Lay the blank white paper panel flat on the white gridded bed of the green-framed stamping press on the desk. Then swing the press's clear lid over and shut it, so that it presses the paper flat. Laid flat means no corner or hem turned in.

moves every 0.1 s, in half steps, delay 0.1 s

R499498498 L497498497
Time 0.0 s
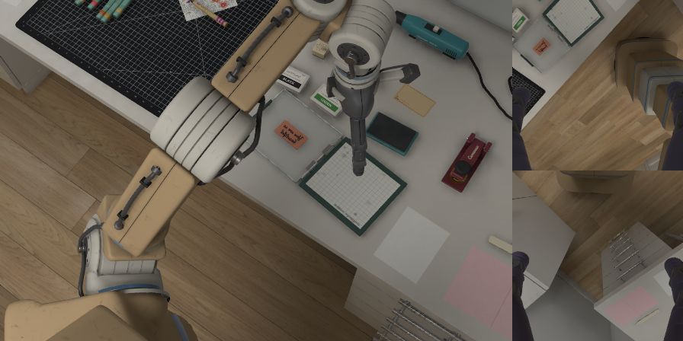C566 R517761265500600500483500599126t500426646i500574647e514679210 L525725365500600500517500401126t500575646i500426647e478663332

R500498484
R504498462
R505498450
R506498446
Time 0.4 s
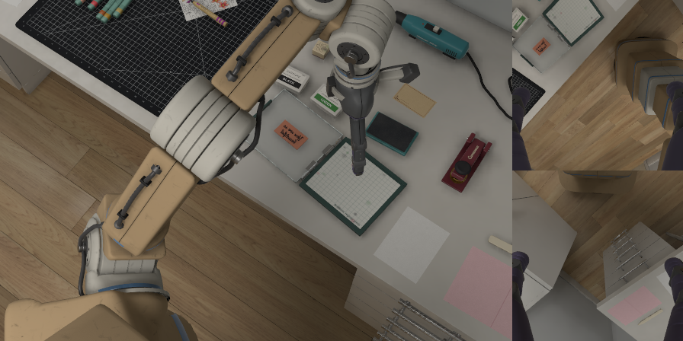C566 R518761260500600500483500599126t500426646i500574647e515679207 L525725366500600500517500402126t500575646i500426647e478663332

R504498460
R501498482
hold
hold
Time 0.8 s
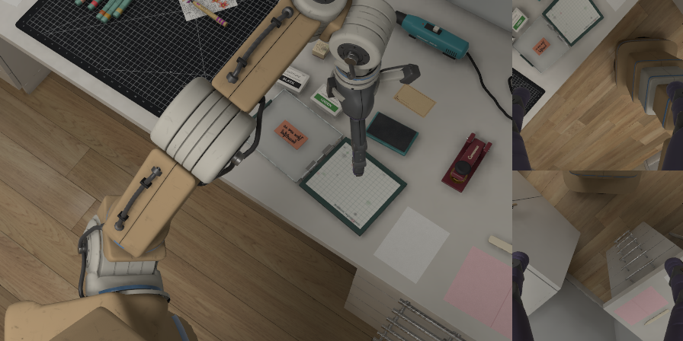C566 R519761253500600500483500599126t500426646i500574647e519679200 L525725366500600500517500402126t500575646i500426647e478663332

hold
hold
hold
R497494495
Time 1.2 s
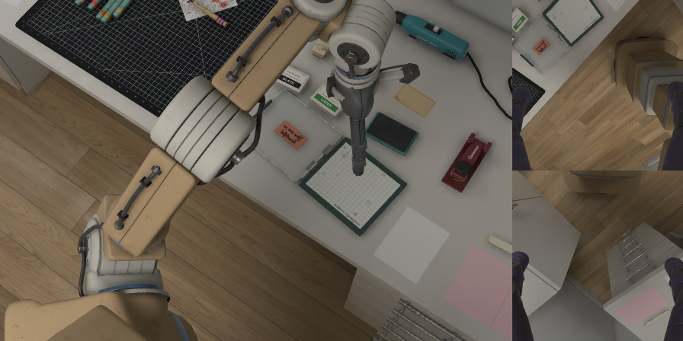C566 R519761253500600500483500599126t500426646i500574647e519679200 L525725365500600500517500402126t500575646i500426647e478663332

R497494495
R497496495
hold
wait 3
L497498497502498501500
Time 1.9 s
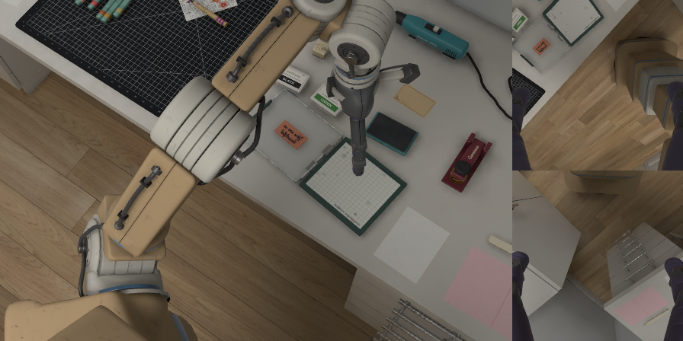C566 R519760253500600500483500599126t500426646i500574647e519678199 L525725366500600500517500402126t500575646i500426647e478663332

L497502497503494503500
L496504499503490505500
L496508501504486507500
L495510503506482510500
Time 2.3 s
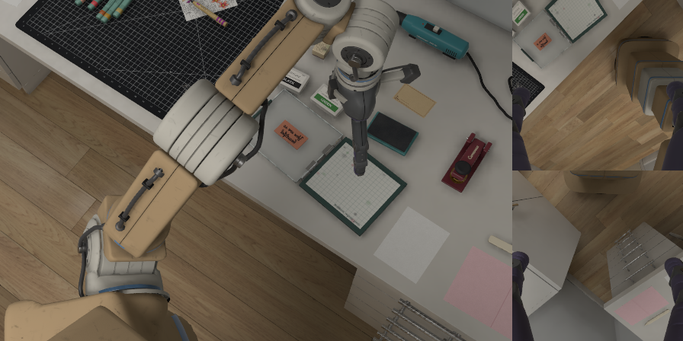C566 R519760253500600500483500599126t500426646i500574647e519678199 L524727366496600502524503403126t500575646i500426647e479663331

L493512502510478511500e526514505
L493514504511476511500
L493516504513472514500
L490518506514468516500e526520503
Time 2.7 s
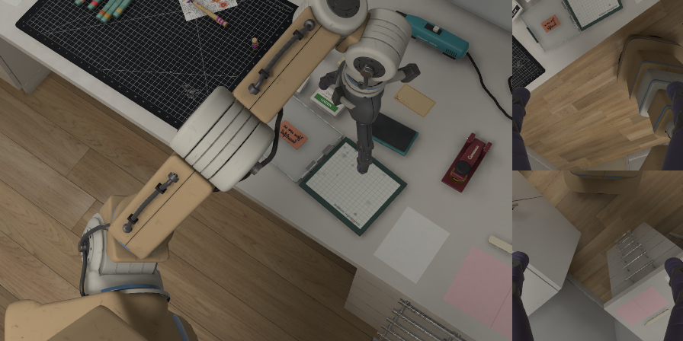C566 R519761253500600500483500599126t500426646i500574647e519678199 L523730368486599508541513410126t500575646i500426647e484666330

L490518506517466515500e531524502
L490520508521464516500e533528499
L490522508525462517500e534530497
L490522508529458516500e534532497
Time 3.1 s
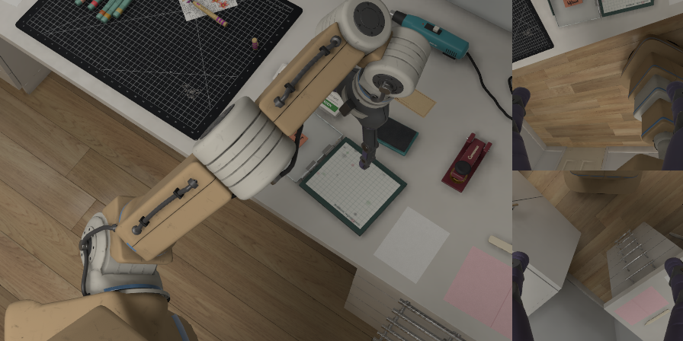C566 R519760253500600500483500599126t500426646i500574647e519678199 L522734370473595515559529424126t500575646i500426647e489670329

L490522506533458515500e536534495
L490524506537456516500e537538493
L490524508542456515500e537540493
L490522506546458512500e537546493
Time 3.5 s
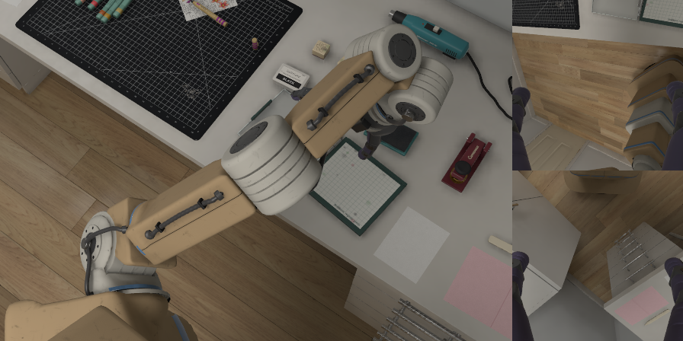C566 R519760253500600500483500599126t500426646i500574647e519678199 L519740373453584528575555462126t500575646i500426647e498679327

L493522504551458509500e536548491
L493524502556460509500e534552490
L494524500561462506500e534556488
L496524499565464503500e531558485
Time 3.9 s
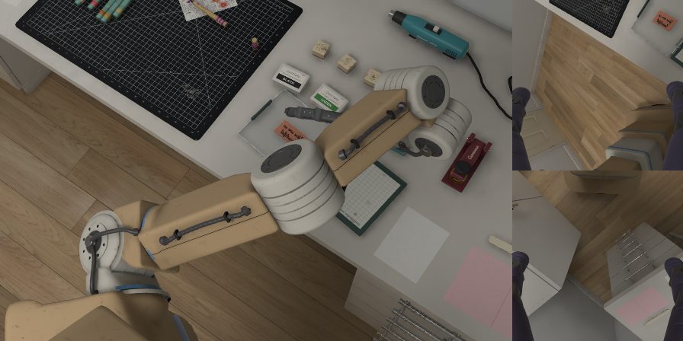C566 R519761253500600500483500599126t500426646i500574647e518678199 L518745374439568541576565505126t500575646i500426647e504687324

L499524498568468499500e530562487
L502526494573474497500e529568485
L503524490577480491500e527570484
L504526486578486487500e519570482
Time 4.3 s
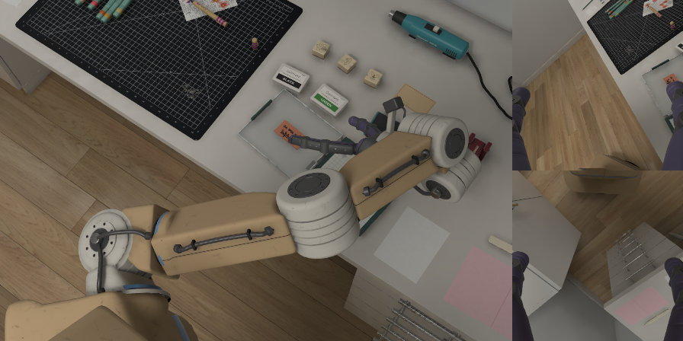C566 R519761253500600500483500599126t500426646i500574647e518678199 L519751374428539558570543558126t500575646i500426647e512704319

L507530483581492484500e517576482
L507532481581498482500e515580481
L496538501567498497500e509592488
L478546529549494519500e505608505
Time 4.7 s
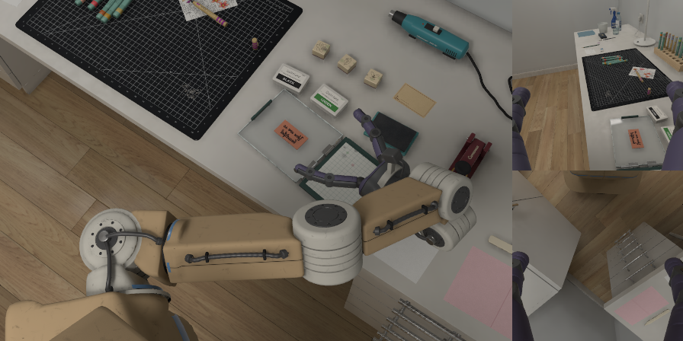C566 R519760253500600500483500599126t500426646i500574647e518678199 L520758373428508569569498572126t500575646i500426647e514721315

L472548544535492532500e490620514
L476548545532496535500e480626511
L484550537530504537500e469628508
L493552525524514535500e458626503
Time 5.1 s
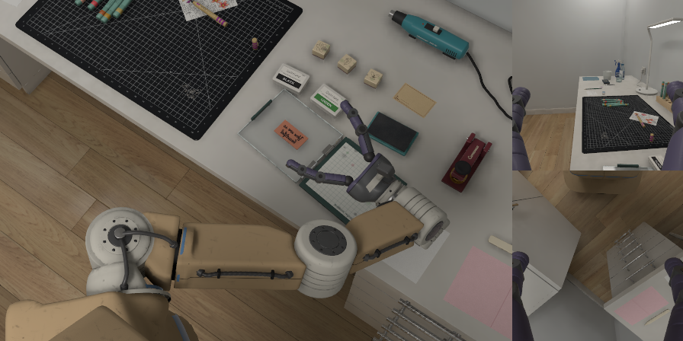C566 R519760253500600500483500599126t500426646i500574647e518678199 L516768382428473564567496574126t500575646i500426647e511747317

L501556511519522536500e447618498
L504562501516530540500e432616499
L494552507523532547500e419606508
L482538512531534556500e412602514
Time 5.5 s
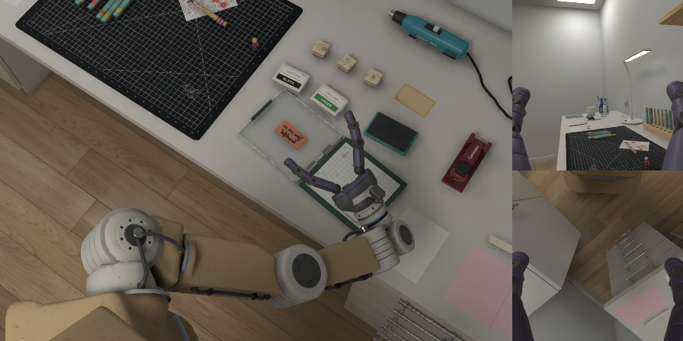C566 R519760253500600500483500599126t500426646i500574647e518678199 L517780384453445568579507560126t500575646i500426647e497772317

L480530511536536561500e403592516
L482512512539534564500
L487492511541528565500
L494478500542526559500
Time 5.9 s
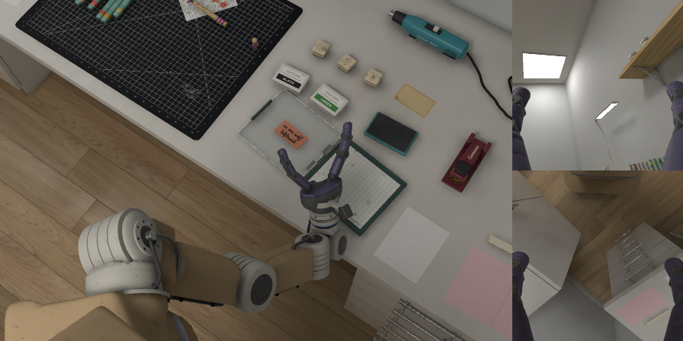C566 R518760253500600500483500599126t500426646i500574647e518678199 L515783387501416554584530546126t500575646i500426647e475789320

L498476483540528554500e391542527
L502482459535530548500e390530525
L502492438527532540500e387520522
L513504441510544532500e402510528
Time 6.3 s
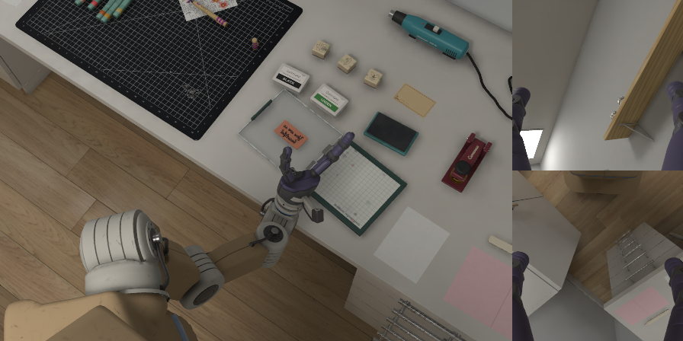C566 R519760253500600500483500599126t500426646i500574647e519678199 L517780381538412529579547539126t500575646i500426647e457796324

L548514475483560525500e444498541
L582522495464572526500e472492551
L595532486461576531500e484488554
L591544460463576540500e484486554
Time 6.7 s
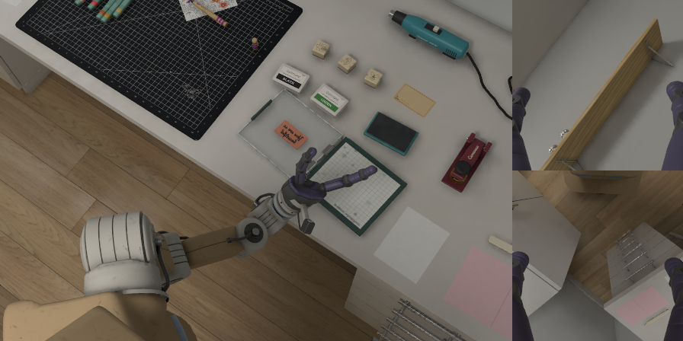C566 R519760253500600500483500599126t500426646i500574647e519678199 L530784375564425517577564494126t500575646i500426647e442796332

L577554437469574548500e482484553
L556564420474570553500e482482551
L533572405479568556500e485482550
L517570405485562558500e490480545
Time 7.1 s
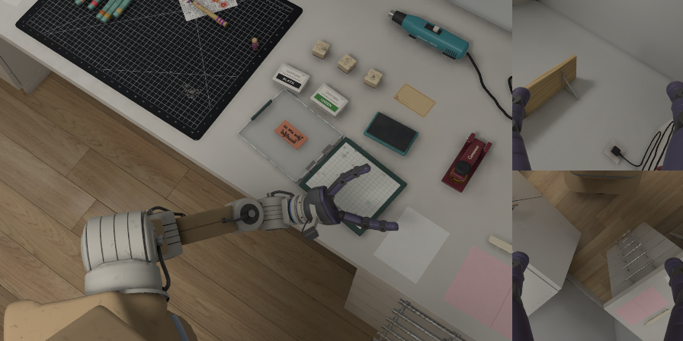C566 R518760253500600500483500599126t500426646i500574647e519678199 L546801356590459485526578443126t500575646i500426647e438792345

L525556422491544556500e501484535
L536544441499528551500e509488527
L537538454503518550500e514490524
L527534462504512547500e513490520
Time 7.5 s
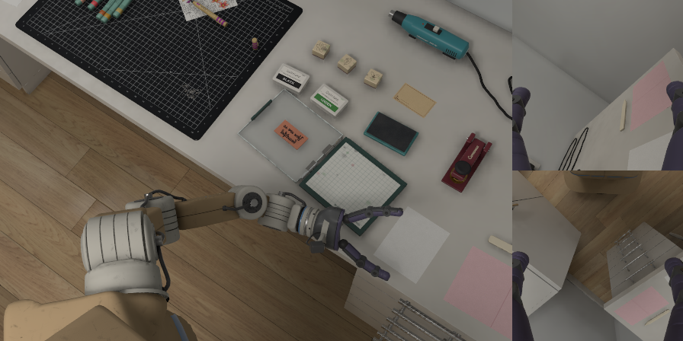C566 R519761253500600500483500599126t500426646i500574647e519679199 L552814342593495463480577439126t500575646i500426647e439790350

L517534467507508543500e512490518
L509534473510506542500e512490518
L504530478511504538500e512492516
L498528483512500534500e510492515
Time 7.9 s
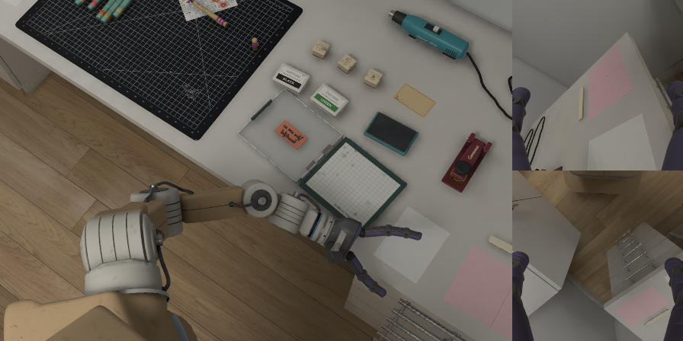C566 R519761253500600500483500599126t500426646i500574647e519678199 L555823336588525460455570445126t500575646i500426647e440788353

L494526490510498532500
L491522494511498530500
L489520495512498526500
L488516499513496522500
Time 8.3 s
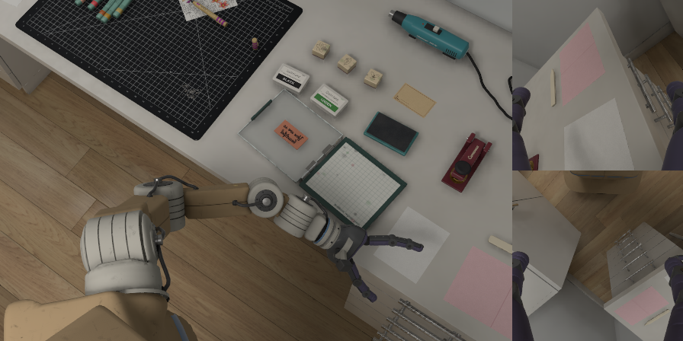C566 R519760253500600500483500599126t500426646i500574647e519678199 L553830335581546464441563449126t500575646i500426647e442786356

L487512501511496520500
L489508503510496517500
L491506504509496515500
L491506504508496510500
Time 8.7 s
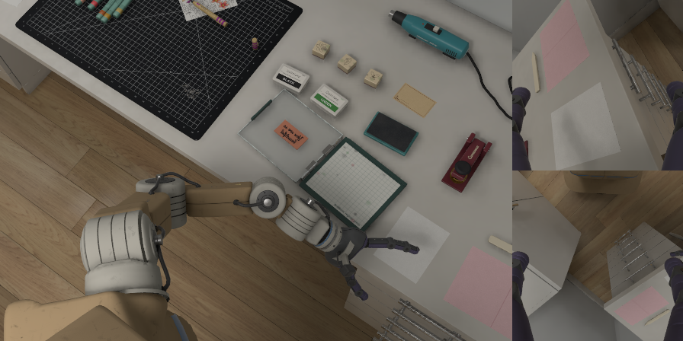C566 R519760253500600500483500599126t500426646i500574647e519678199 L551833336576558470435559452126t500575646i500426647e442786357

L493502504508496508500
L493502502506496508500
L496500501e506494508
L496498499501500502500
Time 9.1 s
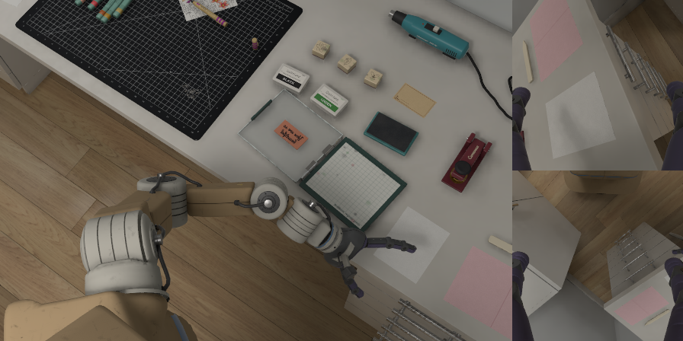C566 R519760253500600500483500599126t500426646i500574647e519678199 L550834337573564475433557453126t500575646i500426647e443785357

hold
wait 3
L499496498
L497494495
hold
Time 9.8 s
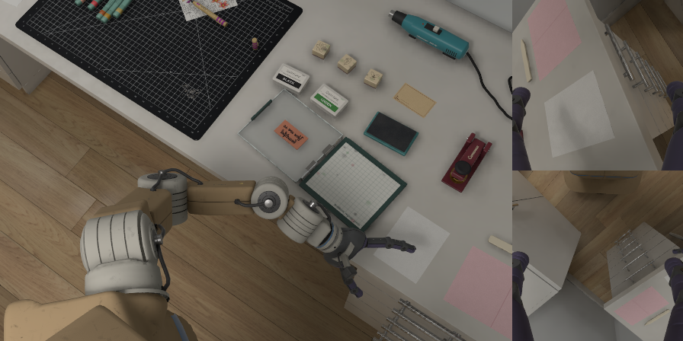C566 R519760253500600500483500599126t500426646i500574647e519678199 L550834337572565475433557453126t500575646i500426647e443785358

hold
L498496499
hold
Lt500496500i500504500
L500506500t500494502i500509503
L503518503t500497500i500503500
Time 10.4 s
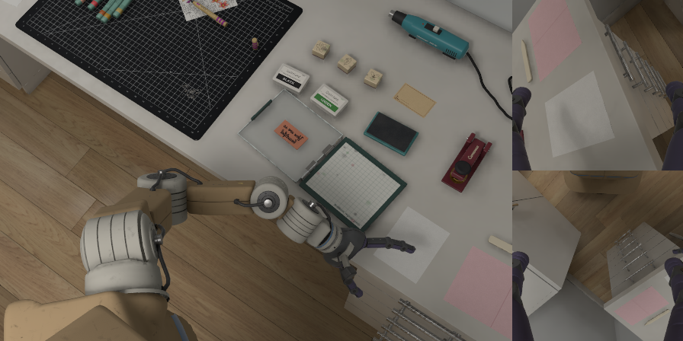C566 R519760253500600500483500599126t500426646i500574647e519678199 L549835337572565475433557453125t500571647i500430647e443785358

L506536508t500496499i500504499
L507552512t500493499i500506499
L510558515t500497499i500503499
L509556515t500493500i500504500
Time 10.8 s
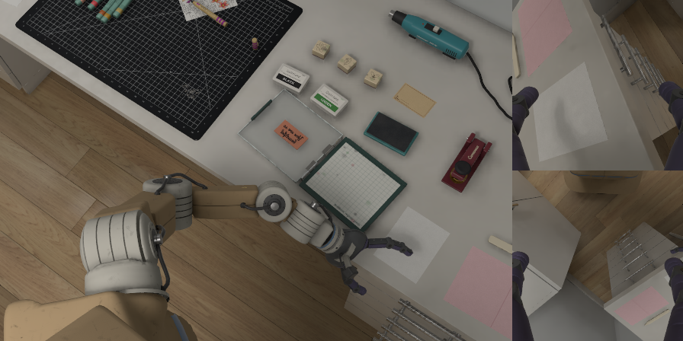C566 R519760253500600500483500599126t500426646i500574647e519678199 L551844339572565475433557453113t500565646i500436647e445786356

L508546510t500498500i500504500
L504534507502498499500t500493500
L501522502t500499500i500504500
L498510501t500498500i500504500
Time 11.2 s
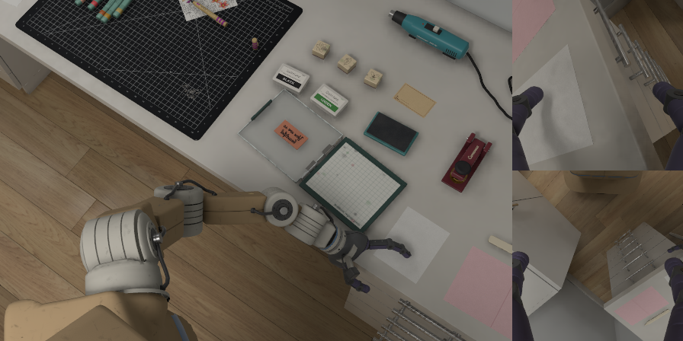C566 R519760253500600500483500599126t500426646i500574647e519678199 L553854342573564476433558453103t500559646i500440647e450787353

L498502499t500499500i500504500
Lt500497500
Lt500498500i500504500
Lt500491501i500515501
Lt500499500i500500499
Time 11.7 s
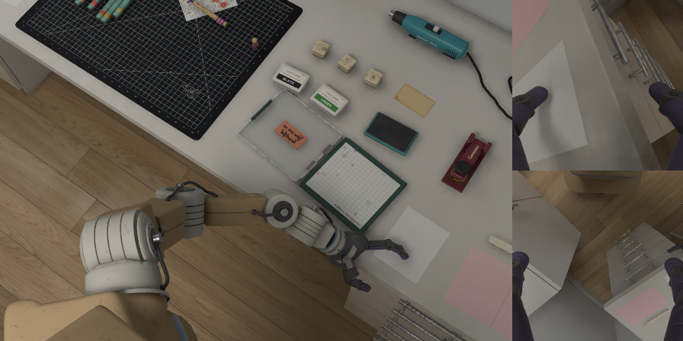C566 R519760253500600500483500599126t500426646i500574647e519678199 L553855342573564476433558453093t500556646i500447647e451787353

L499498498t500501500i500497500
L499502498t500505499i500491499
L501502498t500504500
L498502499t500502500i500497500
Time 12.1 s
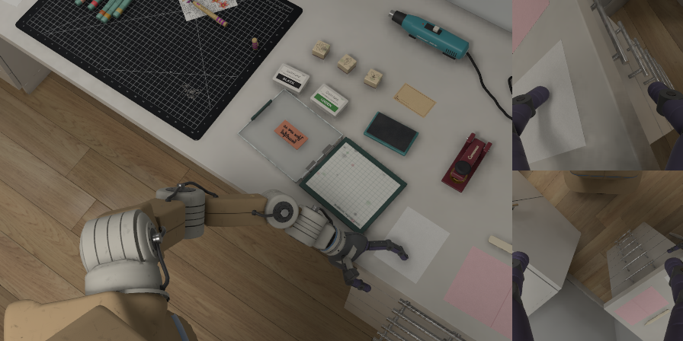C566 R519760253500600500483500599126t500426646i500574647e519678199 L553856342573564476433558453098t500558646i500443647e451788353

L498502499
L499502498i500499500
L499502498
L499502498
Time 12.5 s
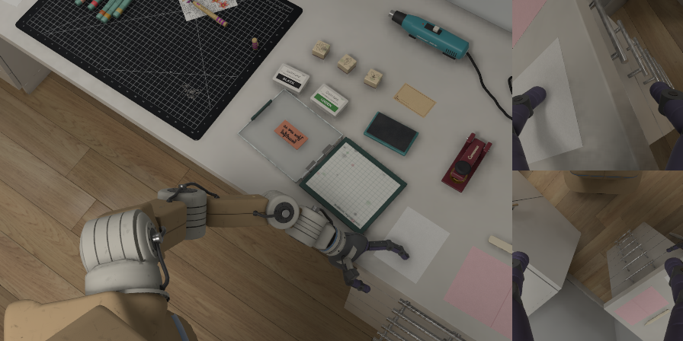C566 R519760253500600500483500599126t500426646i500574647e519678199 L553857342573564476433558453100t500559646i500442647e452788352

L499502498
L499496498
hold
L498496499i500502501
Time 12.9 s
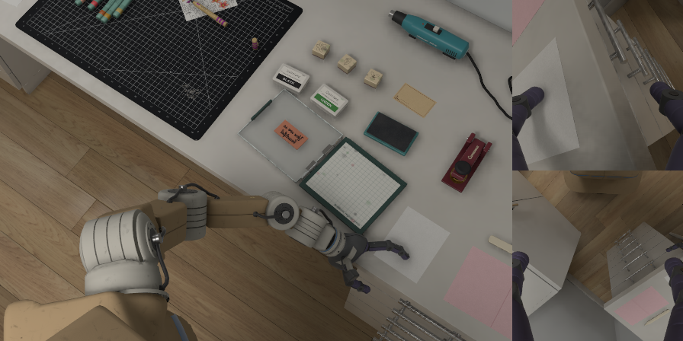C566 R519760253500600500483500599126t500426646i500574647e519678199 L553857342573564476433558453102t500559646i500440646e452788352

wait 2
Li500502500
Li500503500
L497498497
L496498493
L490498485
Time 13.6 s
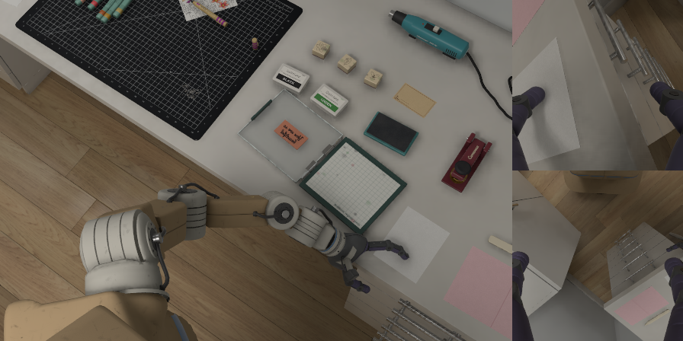C566 R519760253500600500483500599126t500426646i500574647e519678199 L553857342573564476433558453101t500559646i500441646e452788352

L482498475
L476498467i500504501
L473496462
L471496459
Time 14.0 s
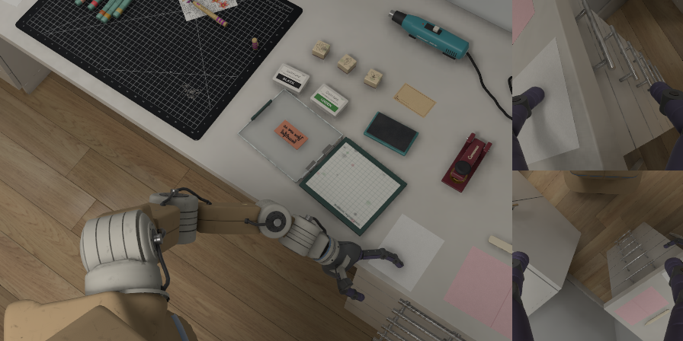C566 R519760253500600500483500599126t500426646i500574647e519678199 L548857336573564476433558453101t500559646i500441646e446790350

L473498460
L479498470
L485498479i500504501
L492498490i500504500
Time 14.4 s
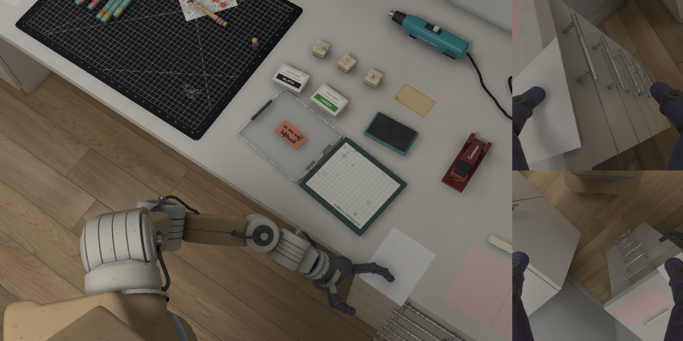C566 R519760253500600500483500599126t500426646i500574647e519678199 L544857330573564476433558453101t500559646i500441647e441791348

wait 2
L499498498
Li500504501
L502494499501500496500
L506490502506500493500t500497500i500507501
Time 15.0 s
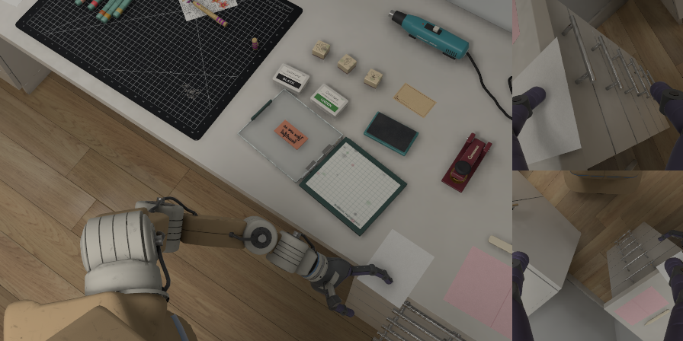C566 R519760253500600500483500599126t500426646i500574647e519678199 L544857329574563476434559453099t500559646i500443647e440791347

L508488502509500490500
L508488502507500487500t500498500i500501500
L507488504507500489500t500497500i500503500
L505488503507500489500t500494500i500504500
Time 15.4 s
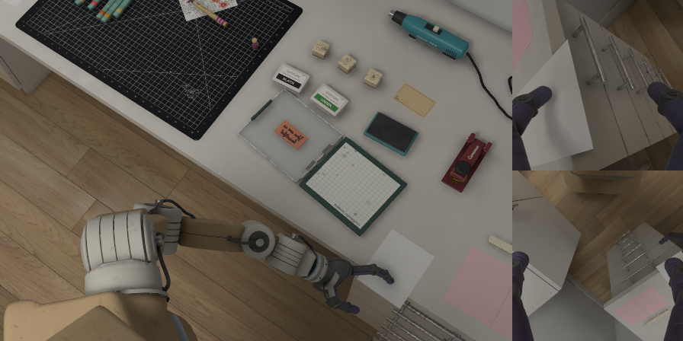C566 R519760253500600500483500599126t500426646i500574647e519678199 L546855330578559480439566457092t500556646i500447647e439791346

L506488502507500489500t500491500i500503500
L506488502507500489500i500507500
L506490502506500491500t500491500i500504500
L506490502506500491500t500493500i500507500
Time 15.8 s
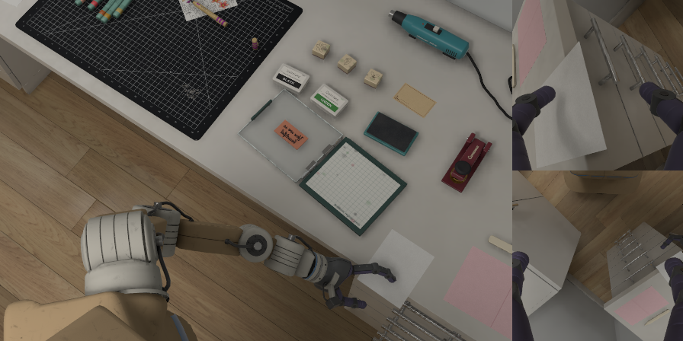C566 R519760253500600500483500599126t500426646i500574647e519678199 L548853331582554482444573460077t500547646i500453647e438792345

L506490502506500491500t500494500
L506490502506500491500t500495500i500507500
L506490502506500491500i500510500
L504490501506500491500t500493500i500508500
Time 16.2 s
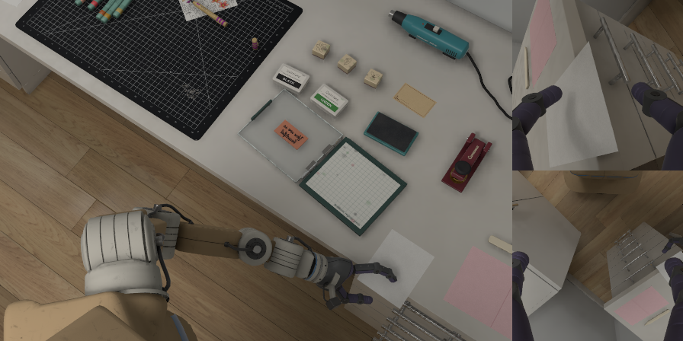C566 R519760253500600500483500599126t500426646i500574647e519678199 L549852332585550484448577464065t500540646i500459647e438792344

L504490501504500493500t500498499i500502499
L504492501504500493500t500493499i500507499
L504492501504500493500t500495500i500505500
L502492499506500493500t500492500i500508500
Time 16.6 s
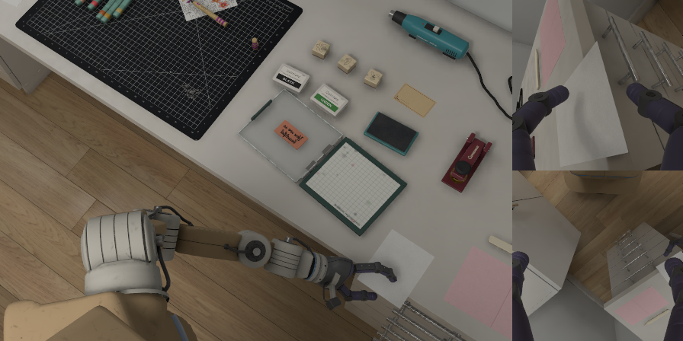C566 R519760253500600500483500599126t500426646i500574647e519678199 L550850332588546486452581466052t500534646i500466646e438792344

L502492501505500495500i500504500
L502494501503500497500i500507499
L502494501503500497500t500493500i500508500
L502494499501500496500t500498500i500503500
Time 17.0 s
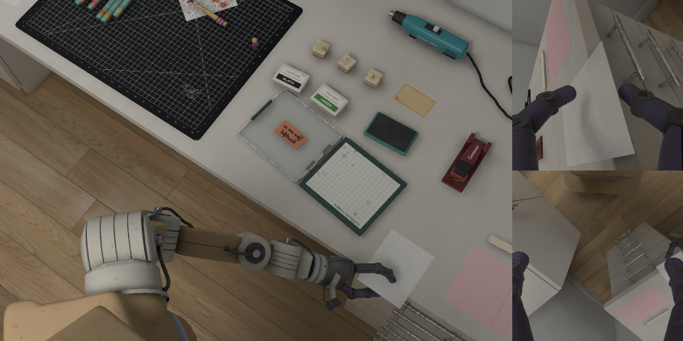C566 R519760253500600500483500599126t500426646i500574647e519678199 L551849333589543487455584469036t500527646i500474646e438793343

Lt500494499i500508498
Lt500496500i500505500
hold
Lt500497501i500502501
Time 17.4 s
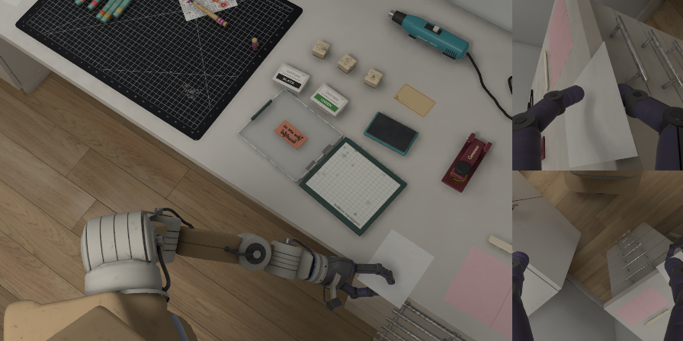C566 R519760253500600500483500599126t500426646i500574647e519678199 L551849333590542487456584469024t500521646i500480646e438793343

Lt500496501i500504501
Lt500496500i500504500
Lt500495500i500505500
Lt500494500i500505500
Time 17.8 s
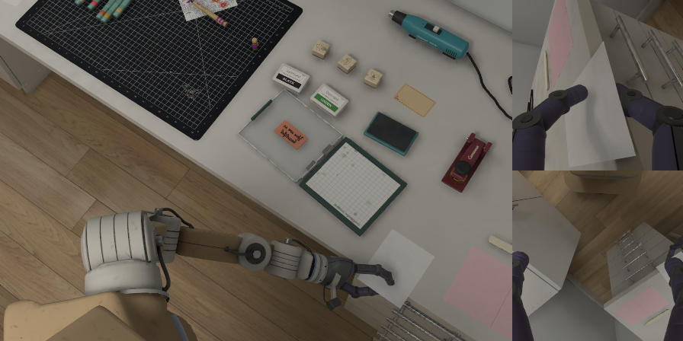C566 R519760253500600500483500599126t500426646i500574647e519678199 L551849333590542487456584469016t500517646i500484647e438793343

Li500505500
Lt500495500i500505500
Lt500495500i500505500
Lt500495500i500505500
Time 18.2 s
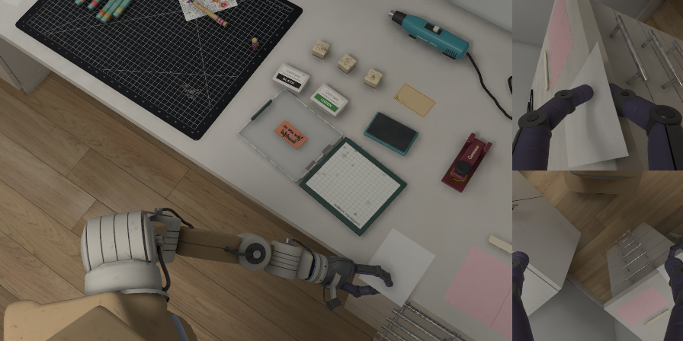C566 R519760253500600500483500599126t500426646i500574647e519678199 L551849333590542487456584469006t500511646i500489647e438793343

Lt500495500i500505500
Lt500494500i500505500
Lt500494499i500506499
Lt500493499i500507499
